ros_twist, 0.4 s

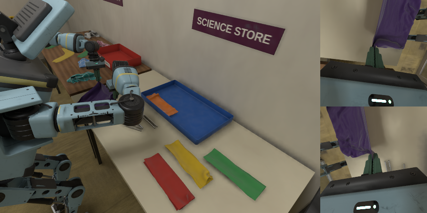R 485 -39 114, -10 29 -95, 99 -5 -12, 2. L 499 209 113, -14 -28 -95, -99 7 12, 2. Base. Camera 105 -842 714, 53 58 -62, 75 -66 2

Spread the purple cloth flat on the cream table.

right_twist: {linear: {x: 0.100, y: -0.004, z: -0.069}, angular: {x: -0.09, y: 0.18, z: 0.01}}
right_gripper: {position: 0.000}
left_twist: {linear: {x: 0.099, y: -0.008, z: -0.068}, angular: {x: 0.12, y: 0.17, z: -0.01}}
left_gripper: {position: 0.000}
cmd_vel: {linear: {x: 0.000, y: 0.000}, angular: {z: 0.000}}
